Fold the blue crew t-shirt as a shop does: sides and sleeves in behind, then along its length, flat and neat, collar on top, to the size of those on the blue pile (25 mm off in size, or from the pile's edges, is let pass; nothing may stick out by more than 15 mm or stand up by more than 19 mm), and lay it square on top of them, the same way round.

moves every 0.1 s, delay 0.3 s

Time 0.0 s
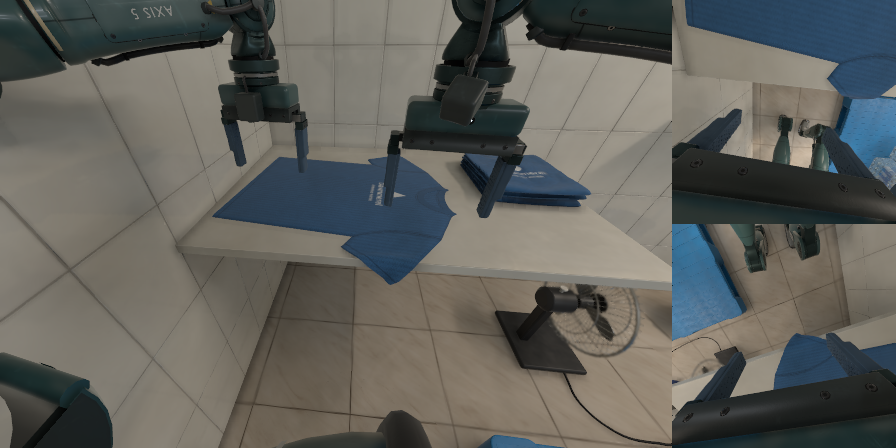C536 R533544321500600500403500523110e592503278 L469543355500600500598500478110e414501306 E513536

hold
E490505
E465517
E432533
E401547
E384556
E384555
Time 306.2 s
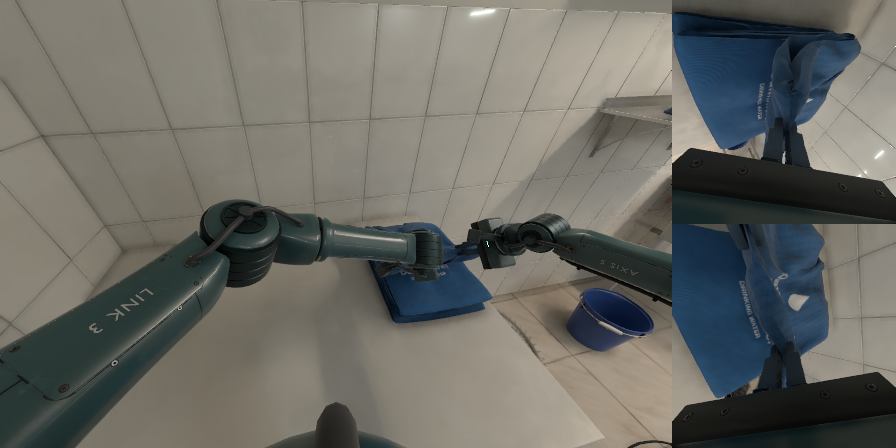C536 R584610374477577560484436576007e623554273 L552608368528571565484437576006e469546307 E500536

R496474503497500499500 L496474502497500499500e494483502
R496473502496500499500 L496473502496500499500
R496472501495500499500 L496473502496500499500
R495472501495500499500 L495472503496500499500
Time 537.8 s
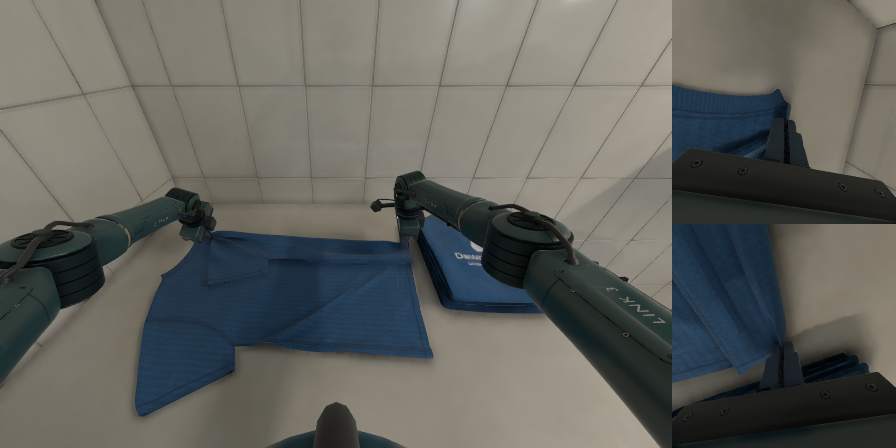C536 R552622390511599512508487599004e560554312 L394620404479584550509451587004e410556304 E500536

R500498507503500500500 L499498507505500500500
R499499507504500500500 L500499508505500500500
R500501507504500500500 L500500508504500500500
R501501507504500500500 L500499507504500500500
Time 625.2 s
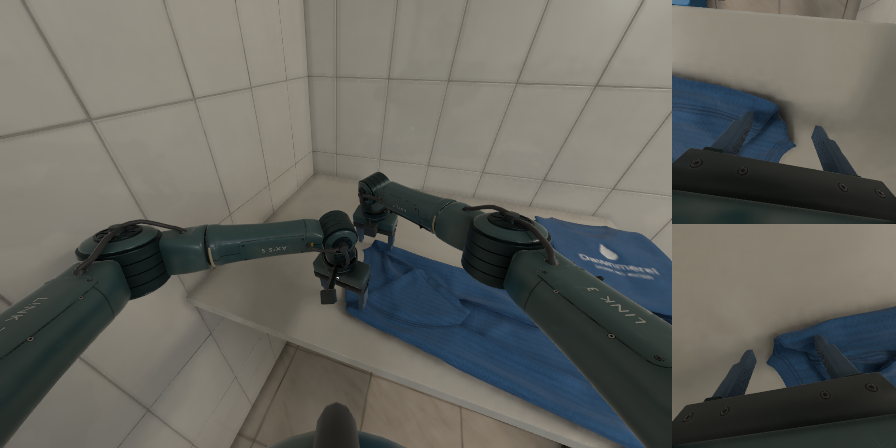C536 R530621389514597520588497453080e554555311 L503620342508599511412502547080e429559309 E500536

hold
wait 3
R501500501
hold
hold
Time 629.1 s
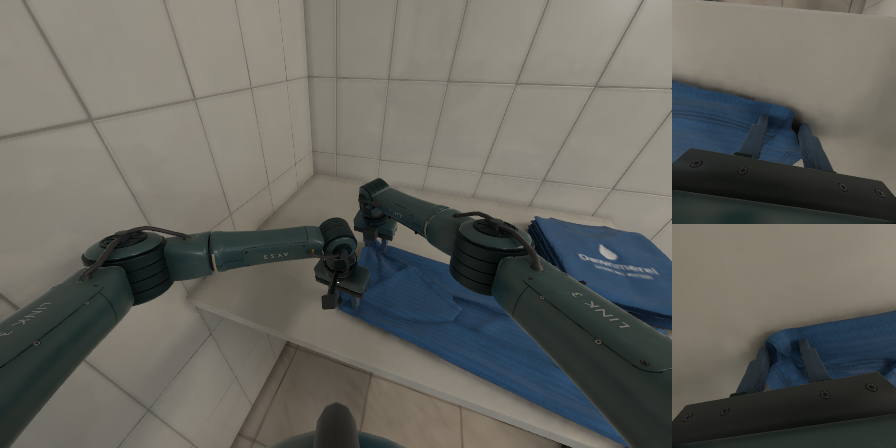C536 R531624390514597520588497453041e550557311 L504623342510599511412504546042e429561309 E500536

R499504500500500501490 L499504501500500501490
R499505501500500501496 L499504501500500501490
hold
R499504500
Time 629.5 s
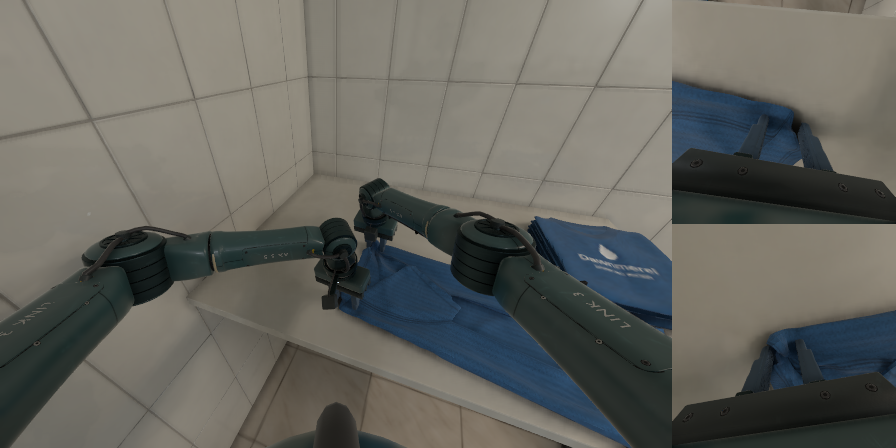C536 R531624390514597520588497453031e550557311 L504623342510599511412503546041e429561309 E500536

L498504501500500501494
hold
hold
R499504500500500500490 L498503500500500501490
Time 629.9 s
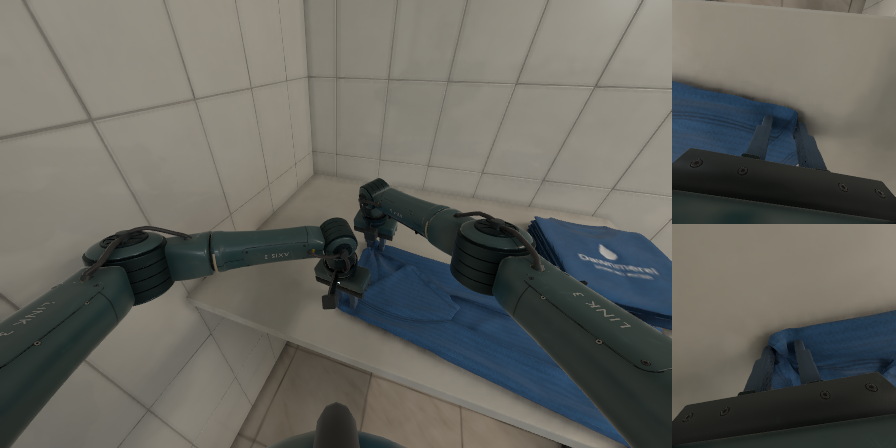C536 R531624391514597520588497453028e550557311 L504623342510599511412503547028e429561309 E500536

hold
L499504501
R499505500500500501497 L499504501
hold
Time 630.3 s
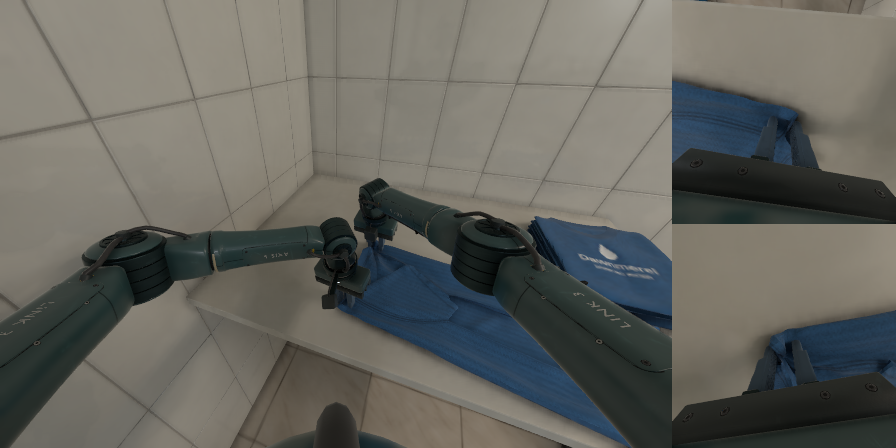C536 R531624391514597520588497453019e550557311 L504623342509599511412503547018e429561309 E500536

R500501501500500500500 L500501501500500500500
hold
hold
L500501500
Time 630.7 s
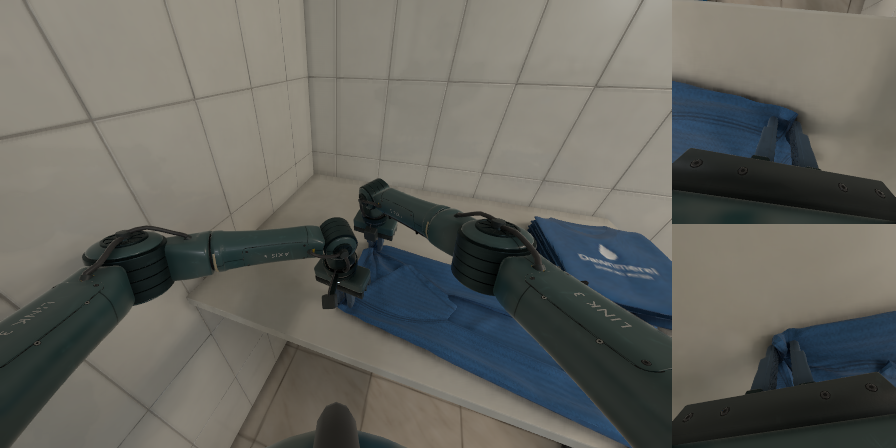C536 R531624391514597521588497453017e551557311 L504623342509599511412503547018e430561309 E500536

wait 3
L500502500
hold
R501503500
R501503500500500500495 L500503500500500500495
hold
R500503500500500500496
L500503500500500500496
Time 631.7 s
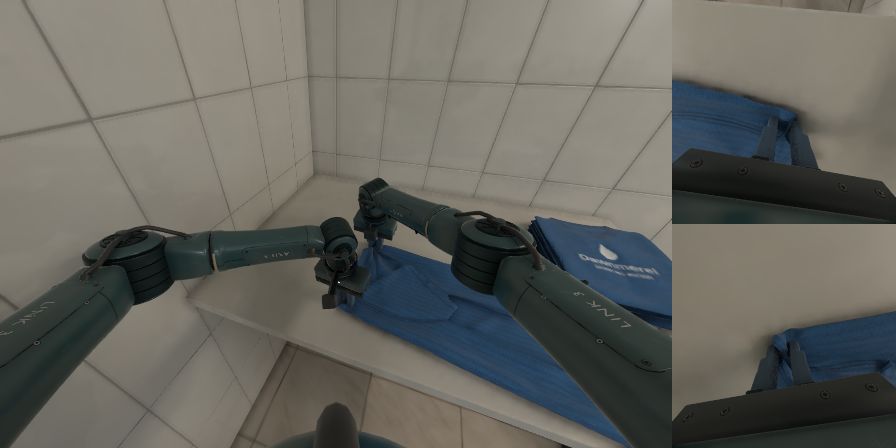C536 R531624391514597521588497453017e551557311 L504623342509599511412503547018e430561309 E500536

R501504500499500500497
L500503500499500500497
R500504500500500500497
L499504500500500501497
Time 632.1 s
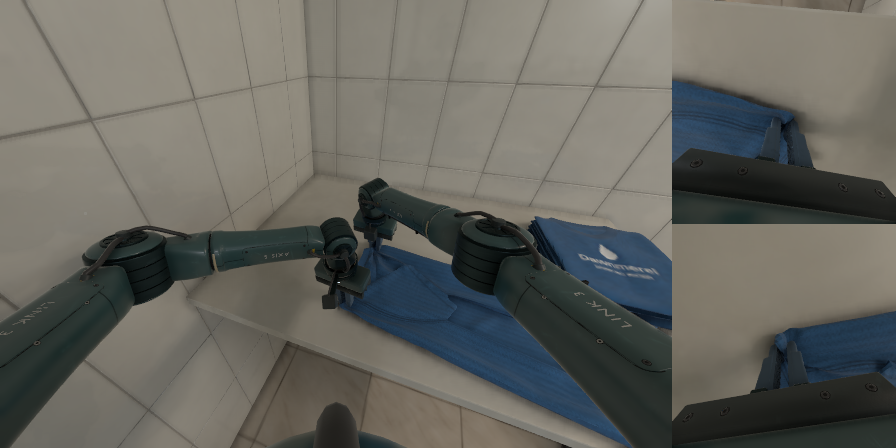C536 R531624391514597521588497453007e550557311 L504623342510599511412503547010e430561309 E500536

R501503500 L499503500
hold
R501504500
R501504500499500500505
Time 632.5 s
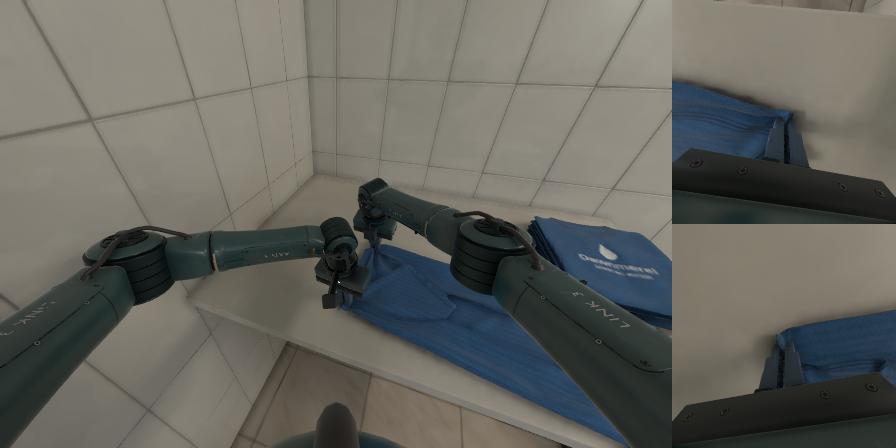C536 R530624391514597521588497453004e550557311 L504623342510599511412503547003e430561309 E500536

L499503501499500500505
hold
hold
hold
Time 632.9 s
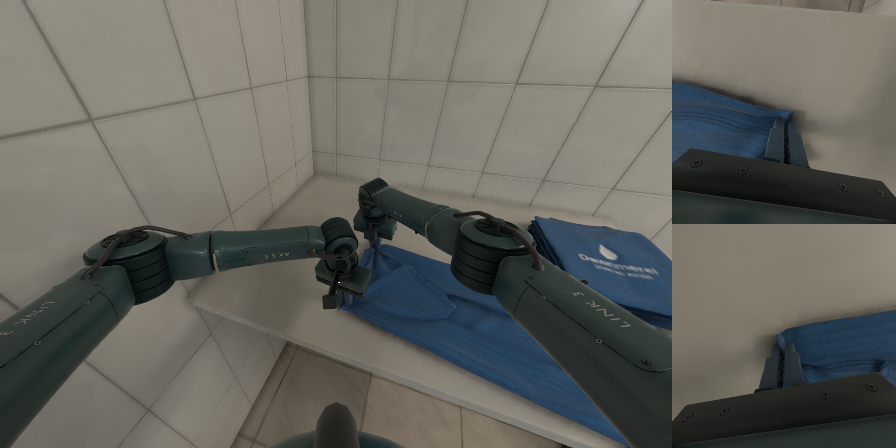C536 R531624391514597520588497454005e549557311 L504623342509599511412503547004e430561309 E500536

hold
R501503500
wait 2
R502500500500500501500 L500500500
R503496499 L501496499501500501500
R503492499 L503492499
R503489498501501501500 L503489498501500501500
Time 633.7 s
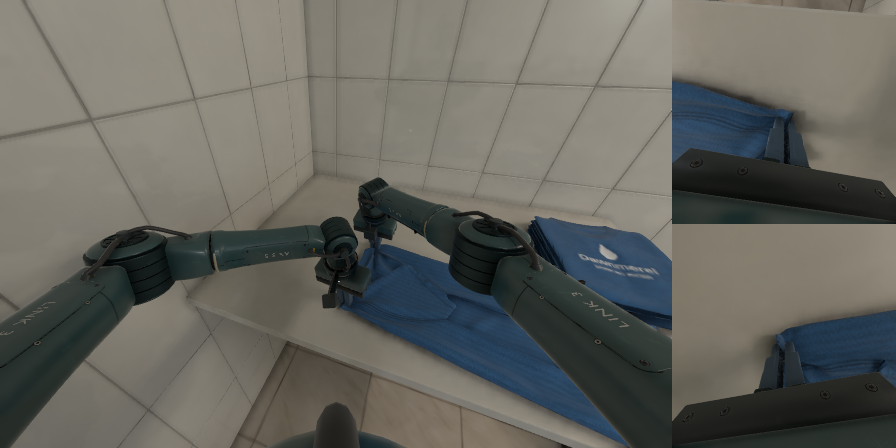C536 R531623391514597520589497454005e551556311 L504623342510599511412504547004e430561309 E500536

R503488498 L503488498
R504488498501500501500 L503487498501500501500
R503486499 L503486499501500501500
R503485499500500501500 L503485499501500501500
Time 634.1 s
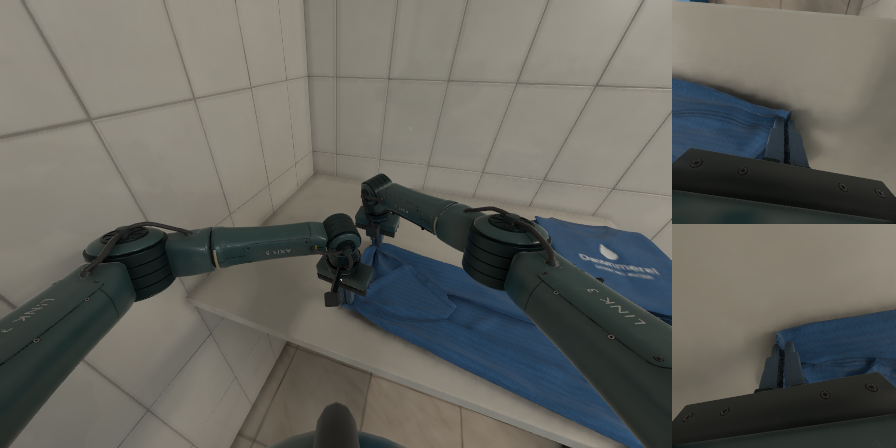C536 R532620390513597521588499453004e557554312 L505619341508599512412502547004e431558310 E500536

R502484499500500502500 L502485499501500501500
R501484499501500502500 L502484499502500501500
R501483500 L502483499
R501483499501500501500 L501483499501500501500
